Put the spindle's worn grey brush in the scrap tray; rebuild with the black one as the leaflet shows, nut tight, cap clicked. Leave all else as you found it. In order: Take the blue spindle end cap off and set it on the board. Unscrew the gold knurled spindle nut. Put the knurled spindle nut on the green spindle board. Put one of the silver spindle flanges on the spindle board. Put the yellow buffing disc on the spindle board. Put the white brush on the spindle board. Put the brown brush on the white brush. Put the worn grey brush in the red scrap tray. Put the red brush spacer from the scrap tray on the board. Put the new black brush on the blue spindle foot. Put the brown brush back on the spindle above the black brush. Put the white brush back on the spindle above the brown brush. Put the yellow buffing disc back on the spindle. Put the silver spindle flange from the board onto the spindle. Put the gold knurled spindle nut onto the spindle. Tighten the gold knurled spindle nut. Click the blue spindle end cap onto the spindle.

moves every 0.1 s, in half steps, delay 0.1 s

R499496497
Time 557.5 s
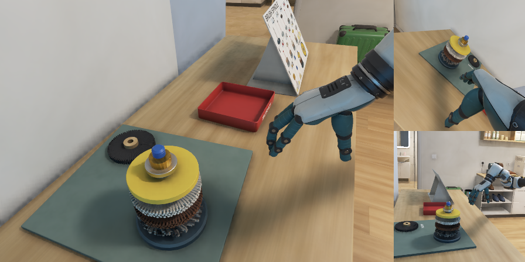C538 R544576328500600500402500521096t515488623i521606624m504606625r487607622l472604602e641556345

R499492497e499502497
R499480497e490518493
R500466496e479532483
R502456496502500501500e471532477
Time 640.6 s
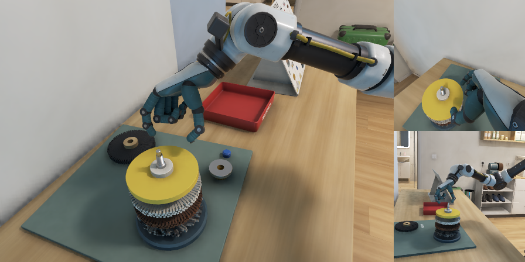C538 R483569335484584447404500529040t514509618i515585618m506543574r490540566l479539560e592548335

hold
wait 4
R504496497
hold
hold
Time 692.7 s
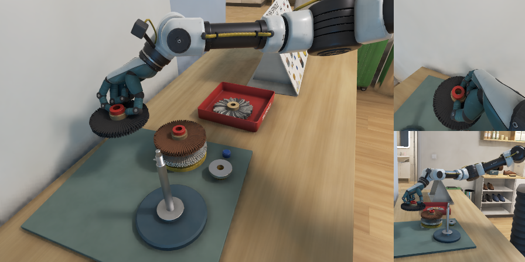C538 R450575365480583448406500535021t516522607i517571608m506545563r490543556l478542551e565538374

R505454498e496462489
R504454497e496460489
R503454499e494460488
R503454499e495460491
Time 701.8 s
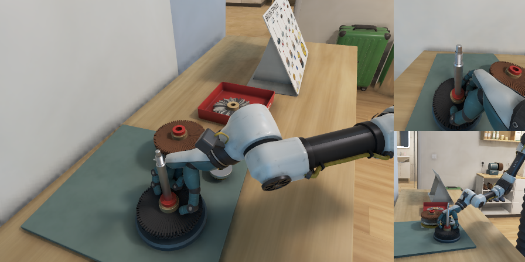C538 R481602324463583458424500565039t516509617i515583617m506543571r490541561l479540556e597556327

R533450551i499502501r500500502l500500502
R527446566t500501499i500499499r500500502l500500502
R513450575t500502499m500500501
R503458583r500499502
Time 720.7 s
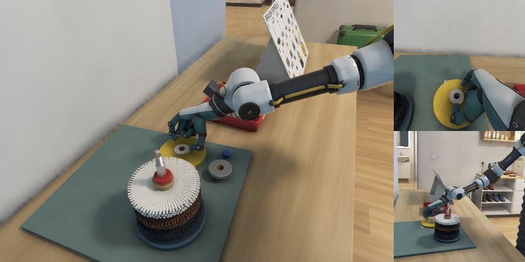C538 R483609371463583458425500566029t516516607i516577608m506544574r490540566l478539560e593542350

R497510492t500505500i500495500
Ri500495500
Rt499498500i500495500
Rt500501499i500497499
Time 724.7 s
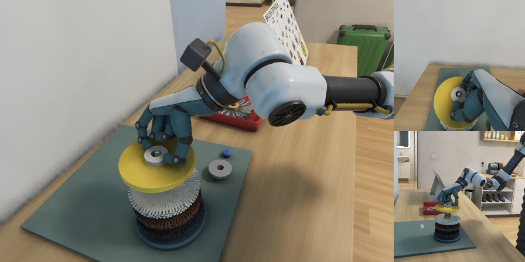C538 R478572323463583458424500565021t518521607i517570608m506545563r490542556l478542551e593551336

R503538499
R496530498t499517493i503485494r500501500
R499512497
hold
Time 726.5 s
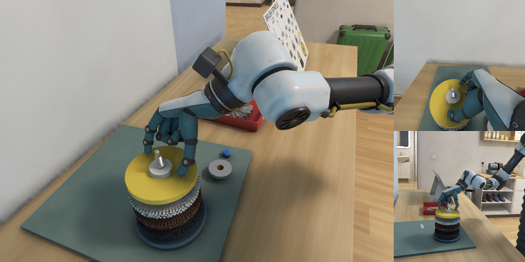C538 R482573327463583458424500566047t516504624i515590625m506543573r490540564l479539556e597550340

R521466517t500499500i500499499r500500502l500500502
R513480506l500500502
R504490500
Rl501500502
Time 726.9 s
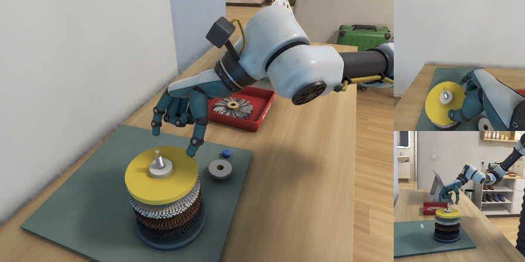C538 R486568331463583458424500565047t515504624i515590624m506543574r490540566l478539558e600544351

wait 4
R501498498
R500498500
hold
hold
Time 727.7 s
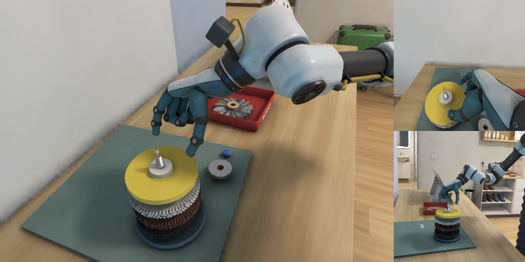C538 R485568331463583458424500565048t515504624i515590624m506543574r490540566l479539560e600543352

hold
Rm500500501
Rt500496500i502505501m499501512
Rt500490501i505507502m498513534
Rt500486499i507513500m499544547
Rt500488499i506511499m501558538
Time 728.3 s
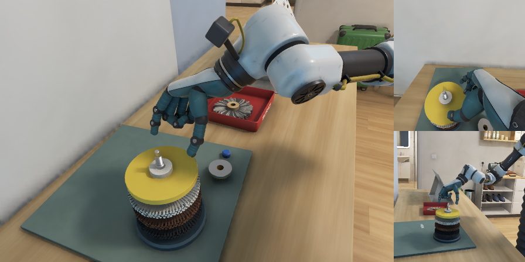C538 R485568331463583458424500565055t515499624i517595625m505544589r490540566l479539560e600543352

Ri504507498m502548516
Ri502503499m502525501
Rm500509499
Rm500504500
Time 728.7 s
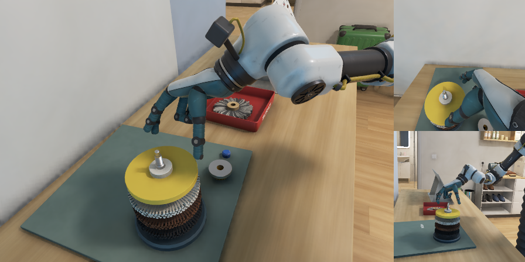C538 R485568331463583458424500565096t515488623i523605624m506603625r490540566l479539560e600543352

hold
hold
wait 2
R511508505503498499500t500513501i500487501m500491500
R519520516506494496500t500515501i500484501m500488500
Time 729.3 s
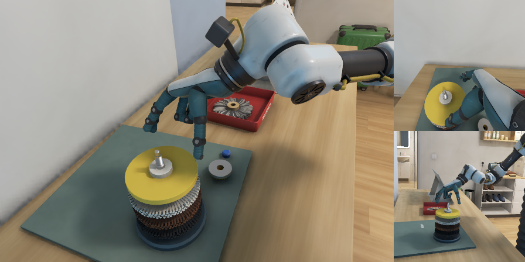C538 R485568331463583458424500565096t515488623i523606624m506606625r490540566l479539560e600543352

R528532524509494495500t500508501m500488500
R533540529509494495500t500505500m500495500
R528538524510492494500m500495500
R521528517512490493500t500507501i500497501m500499500l500500499
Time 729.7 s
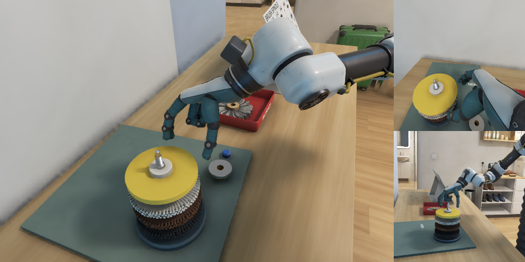C538 R492576337468587461421499562076t515501624i523590625m506594625r490540566l479539560e605540357

R520526514518486491500t500501500i500500501m500497500l500500499
R521530517524482487500l499500500
R522536519527480486500l500500501
R524540520527480486500
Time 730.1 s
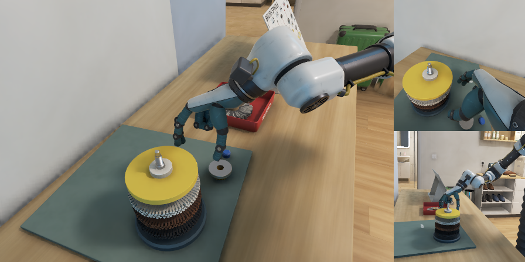C538 R496583341479593471415497552072t515503624i523590626m506591625r490540566l478539559e607539359

R527542522527480486500l501500500
R529546523527480484500
R529548523527480486500
R529548523524480487500
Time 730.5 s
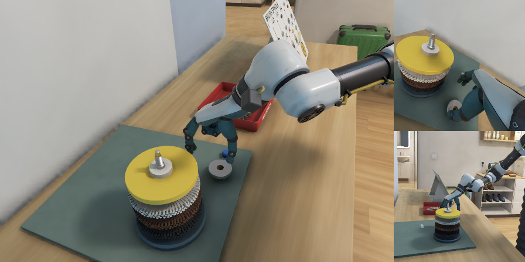C538 R502593347492599487408498539073t515503624i523590626m506591625r490540566l479539560e609541357

R525540518519484489500
R517528515515490492500
R508512506
R504502502503498499500
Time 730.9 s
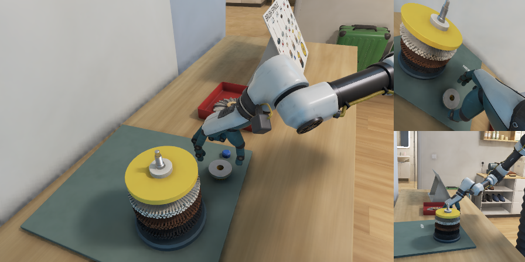C538 R507600351500600499404500529073t515503624i523590626m506591625r490540566l479539560e611543355

R501498498
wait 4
R499496497
hold
hold
R499498497
hold
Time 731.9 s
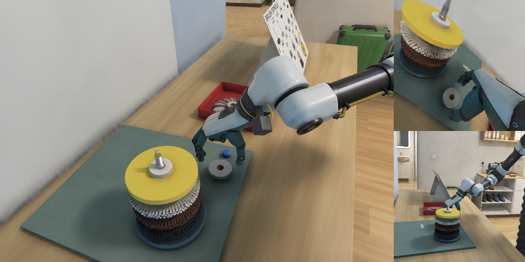C538 R507601351500600499404500529073t515503624i523590626m506591625r490540566l479539560e611543355

hold
R500512496t500506500i500497499m500495500
R501528494503500499500
R500536496t500506500i500497500m500495500
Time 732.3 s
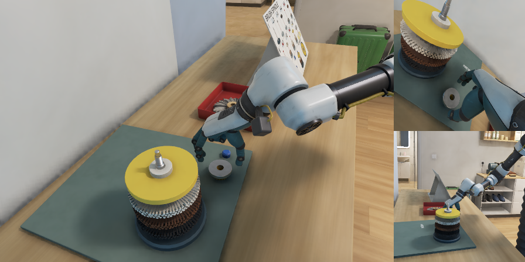C538 R507602351500600499404500529071t515504624i523590626m506590625r490540566l479539560e610544353

R499532497t500501500m500499500
R501520498t500508500i500495500m500496499r500500499l500500499
R501506498t500501500i500496500m500498500r499500500l499500500
Rt500509500m500495500r500500499l500500499
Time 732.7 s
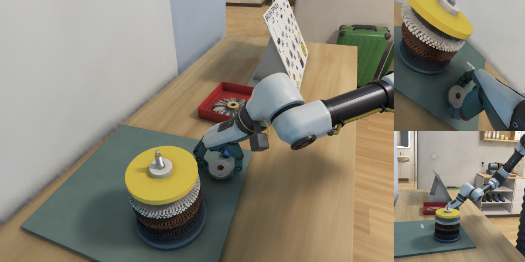C538 R507608351500600500404500529061t515510624i523586626m506585625r490540566l479539560e610548348

Rt500498500m500500501r500500501l500500501
Rm500501500l501500500
Rt500496500
Rt500499500i500495500m500495500
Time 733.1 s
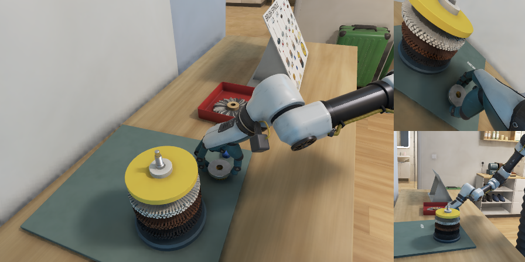C538 R507609351500600501404500529056t515512624i523583625m506583625r490540566l479539560e610548348

Rm500495500
Rm500495500
Ri500495500m500501500
Ri500495500
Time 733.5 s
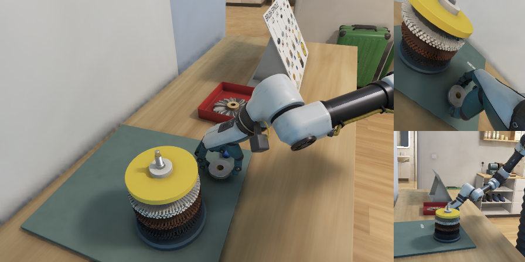C538 R507609351500600501404500529053t515510624i523579626m506579625r490540566l479539560e610548348

Ri501500500m500499500
Rt500508499i500498499m500495499r500500499l500500499
Rt501516499i499494499m500492499r500500497l500500497
R501488498t501520498i499491499m500491498
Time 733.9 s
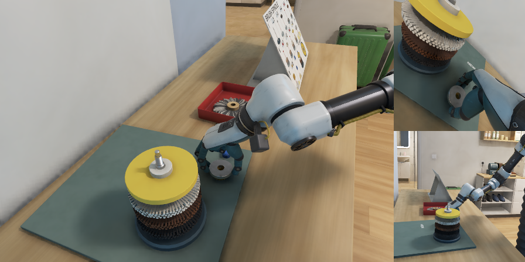C538 R507609351500600501404500529052t515511624i524577625m506578625r490540566l479539559e610548348

R499470497i499491499r500500497
R495446496t501519497i499488498m500489497r500500497l501501498
R492422494l501501498
R486408487r500500497l501501498
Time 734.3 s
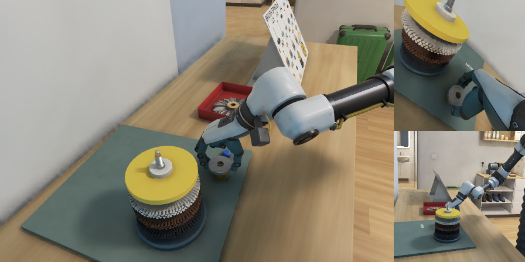C538 R507603351500600501404500529049t515514624i524577625m506577625r490540562l479539556e610546351

R479404479m500490498r500500497l500500498
R469408472
R457414464t501520497r500501497l500500498
R448418456
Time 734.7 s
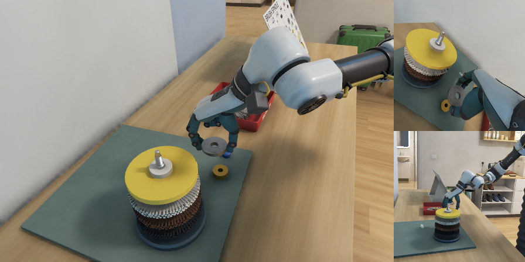C538 R503585347500600501404500529048t515513624i524576625m506576625r490540559l479540554e605540357

R443424451
R442430450r499501499l500501499
R443438451
R453448458
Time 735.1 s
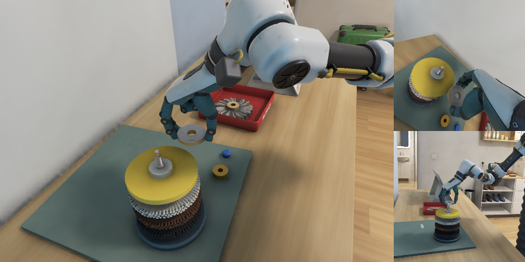C538 R491570338500600500404500529048t515513624i524576625m506576625r490541557l479540552e591545345

R466460469r500501499l500501499
R480474482
hold
R501494498
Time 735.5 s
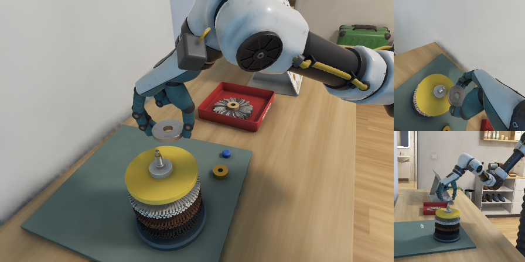C538 R483562332500600501404500529048t515513624i524576625m506576625r490542556l478542551e579546333

hold
hold
hold
R502496496
hold
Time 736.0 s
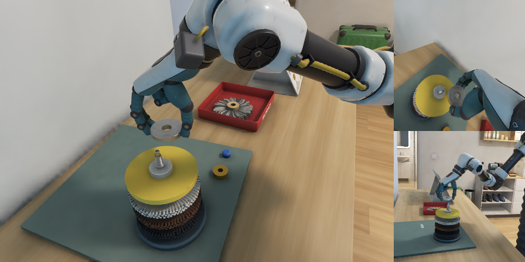C538 R483562332500600501404500529048t515513624i524576625m506576625r490542556l478542551e579546333

R504496497
hold
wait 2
R495496482
R487496467
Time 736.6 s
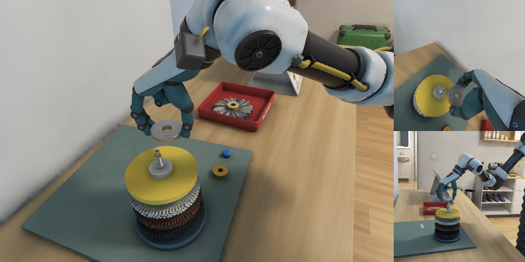C538 R483562331500600501404500529048t515513624i524576625m506576625r490542556l478542551e579546333

R482498458499502502500
R485504462
R490510475
R496516489
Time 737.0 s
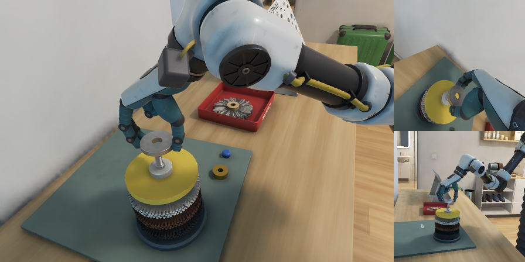C538 R479563324500600500404500530048t515513624i524576625m506576625r490542556l478542551e576548323

R501518498
R504520500
R503524499
R504530497
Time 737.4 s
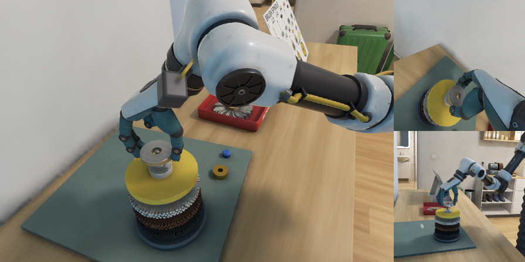C538 R479568323500600500404500530048t515513624i524576625m506576625r490542556l478542551e577549322

R502526496
R503520499
R503508499
hold
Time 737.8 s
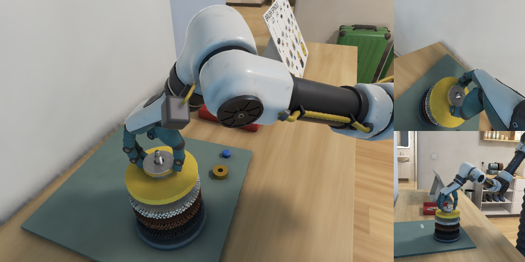C538 R479574323500600500404500530048t515513624i524576625m506576625r490542556l478542551e579550321

hold
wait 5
R503496499500498500500t500510499i500495500m500495499
Rt501500500i500499500m500499500
Rt500498500i500502500m500502500
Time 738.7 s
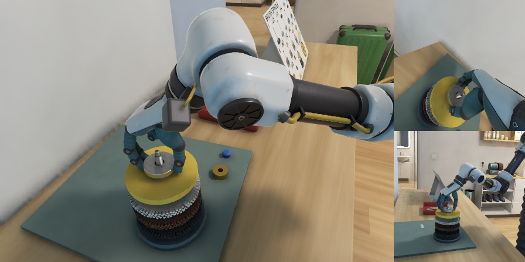C538 R479574323500600500404500529049t515513624i524576625m506576625r490542556l478542551e579551321

Rt500496500i500504500m500504500
Rt500491500i500512500m500512500r500499502l500499501
R501494498t500483500i500519500m500519500r500497503l501497503
R501480498t500488500i500515500m500515500r500498506l500499504
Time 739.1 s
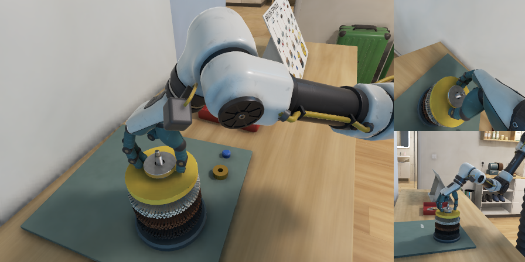C538 R479574323500600500404500529064t515505625i524585626m506585626r490542557l478541551e579551321

R503464499t500495499l500499503
R503446499t500501500r500500503l500501504
R503434499r500500502l501499504
R501438498r500500502l501499504
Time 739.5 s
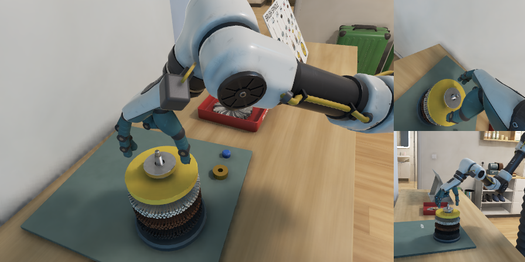C538 R479566323500600500404500529085t515497624i524597626m506596626r490540562l478540556e577549322

R501454498r500500502
R504476497r500500502
Rr500500502
hold
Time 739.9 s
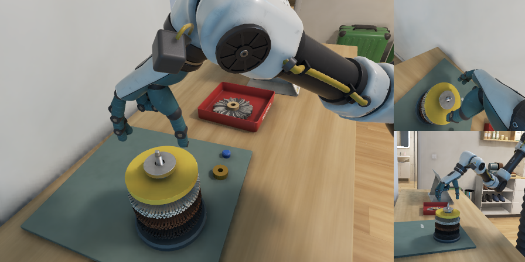C538 R479559323500600500404500529084t515497625i524597626m506596626r490540565l479539559e574547323

hold
Ri499501500m500499500
R501496498t500498500i497503500m499486498
Rt500494499i495506499m499460482
Rt500492498i493507498m499453463
Rt500493498i494505498m501465453
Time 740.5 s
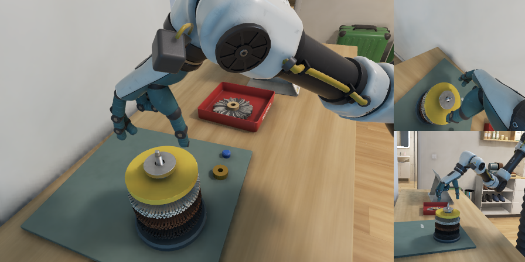C538 R479559323500600500404500529080t515495625i521600625m505579622r490540566l479539559e574547323

Ri498503499m501485468
Rt500498500i498501500m501496489
Rm500499496
Ri499500500
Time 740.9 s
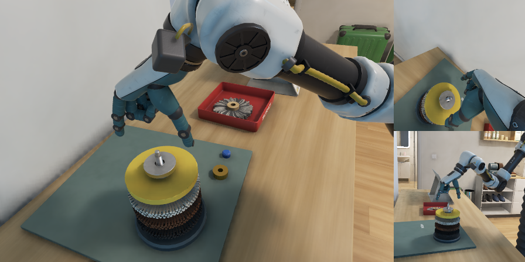C538 R479559323500600500404500529072t515488623i516606624m506543577r490540566l479539559e574547323

hold
R506502507t500512502i500489502
R511510523
R522524543t500513501i500486499
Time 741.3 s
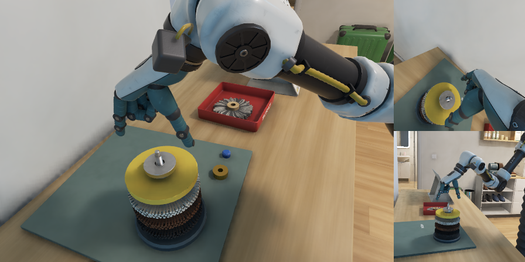C538 R479559324500600500404500529068t515490624i515603624m506543575r490540566l479539559e574547323

R532540559500502500500t500509497i500489493
R542556566t500509491i500490489
R547568564i500496492
R551576555i500499496
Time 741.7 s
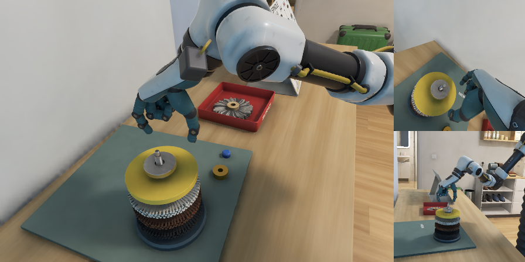C538 R485568335500600500404500530042t515506622i515584619m506543575r490540566l479539559e583547337

R551580546t500502499i500499500
R553584538t501501498i500500499
R554588532t498501498
R552590527t500501498
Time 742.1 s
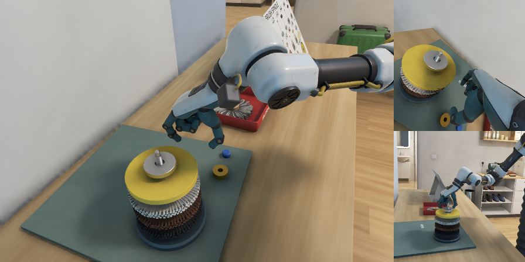C538 R495585346500600500404500529038t515510616i515583615m506543575r490540566l479539559e598545350

R550586521
R541572515
R533554509
R518530504
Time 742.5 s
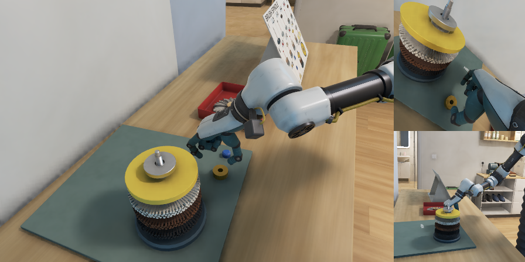C538 R505603351500600500404500530038t515511614i515584614m506543575r490540566l479539559e609546351

R509514500
hold
hold
hold
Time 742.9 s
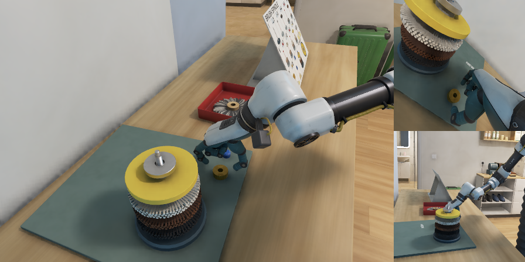C538 R508607351500600500404500530038t515511614i515584614m506543575r490540566l479539559e611546350

hold
hold
R498498499
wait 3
R499506497t501504493i501495493
R499514497
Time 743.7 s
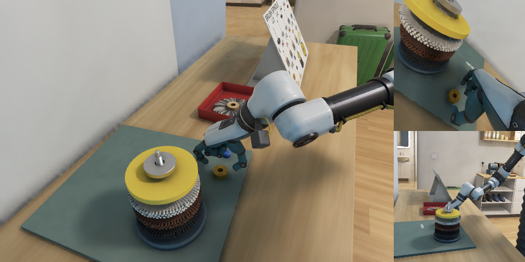C538 R507607351500600500404500530037t515511614i515583614m506543575r490540566l479539559e611547350

R499520497t500504494i500495495
R499522497t500504498i500495499
R501522498t500505499
R501518498i501495500
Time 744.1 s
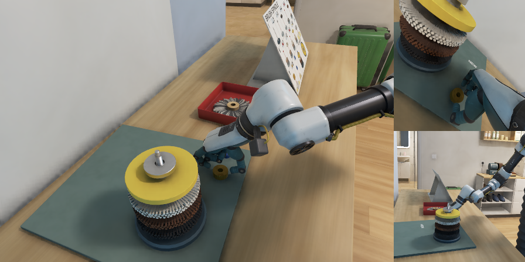C538 R507612351500600500404500530028t516517607i516576608m506543575r490540566l479539559e610549347

R499512497t501504499i501495500
R499508497t501504500i501495500
Ri501495500
Rt500498500i500499500
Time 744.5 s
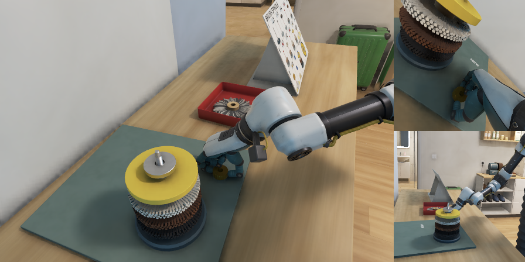C538 R507615351500600500404500530021t517521607i517570608m506543575r490540566l479539559e609550345

Rt500501499i500497498m500500498r500501499l500500499
Rt500505498i500494497m500500497r500500497l500500497
Rt500507498i501493497m500500497l501500497
Rm500500497r500500497
Rt500507498i501491497m500500497r500500497l501501497
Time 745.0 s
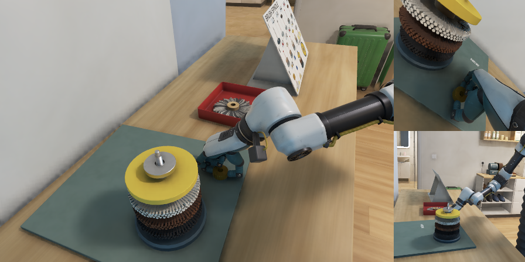C538 R507615351500600500404500530020t517522606i517569607m506543572r490540563l479539557e609550345

R501494498m500500497
R501478498m500500497r500500497
R498462499m501500497r500500497l500500498
R494450499500494500500
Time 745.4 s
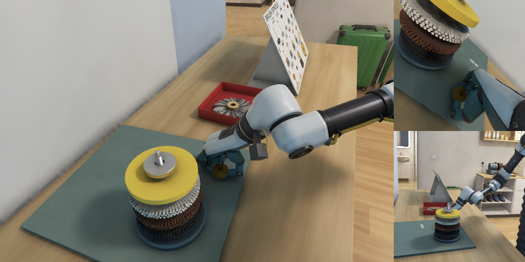C538 R507613351500600500404500530019t517522606i517570608m506543568r490540560l479540554e610549345

R490446498500488500500m500500497r500501498l500500498
R483438499500478500500
R474432499500470500500
R469426501500464500500m500501498r499501499l500501499
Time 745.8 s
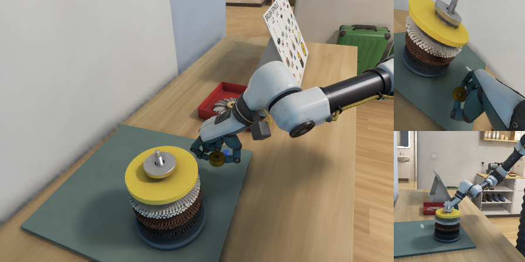C538 R504602351500600500402500519019t517522606i517570608m506543565r491541558l479540552e609544353

R470424499500464500500
R468426498500464500500
R468428494498464499500m500501499r500501499l500501499
R466432488498464499500
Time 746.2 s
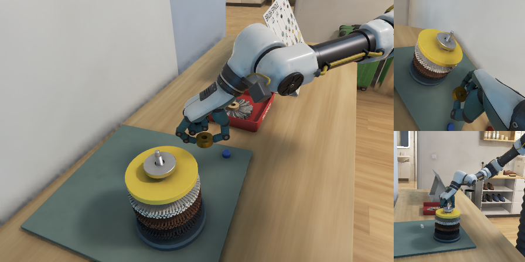C538 R498587352500600500400500493020t517522606i517570608m506544563r490541557l478541551e603533363

R465434481500464500500
R462442473500464500500
R462450469500466500500
R463458465500466500500
